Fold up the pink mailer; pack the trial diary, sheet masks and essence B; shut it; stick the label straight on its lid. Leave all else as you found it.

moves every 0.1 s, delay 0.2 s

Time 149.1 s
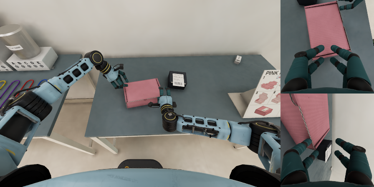C555 R542634350505525597502403525054t519453631i519523631m481523631r481473632e604591269 L478629361554584500498501400018t518518631i519484631m481482631r481517631e413579294 E500555

R564501528503510499500i500496500r500507500
R562501528500511500500t500506500i500491497m500491497r500508497
R545500520t500514499i500483493m500483493r500518493 L500499499
R526500511t500509500i500499500m500501500r500501500
R511499504t500511500i500504502m500505502
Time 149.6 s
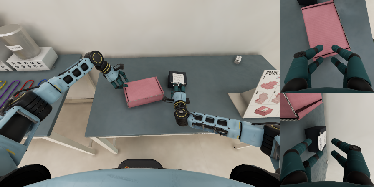C555 R564635359516521596504402520033t519461631i519511628m481510628r481488628e609586266 L478629361554584500498501400020t519518631i519483631m481482631r481517631e412579293 E500555

Rt500512500
Rt500512500
Rt500512500
Rt500503499i500495498m500495498r500505498
Rt500508497i500486494m500485494r500515494
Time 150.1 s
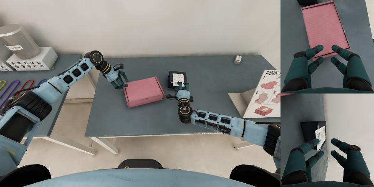C555 R566634360517521596504402520024t519477631i519517631m481518631r481482631e610586266 L478629361554584500498501400020t519518631i519483631m481482631r481517631e413579293 E500555

Rt500502499i500498499m500498499r500502499 L499500499
R498499499t500508499i500494498m500493498r500507498
Rt500501502i500509503m500509503r500491503
Rt500500501i500502501m500501501r500499501
Ri500508502m500508502r500492502
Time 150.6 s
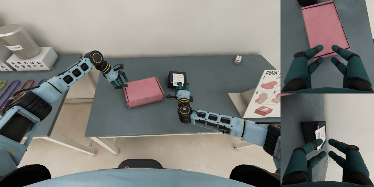C555 R566634360517521596504402521011t519484630i519510628m481510629r481490629e610586266 L478629361554584500498501400020t519518631i519483631m481482631r481517631e413579293 E500555

L499499499
Ri500504501
Ri500502501m500502501
R500506499t500501500i500498500m500498500r500503500
R500516499t500505498i500491497m500491497r500509497
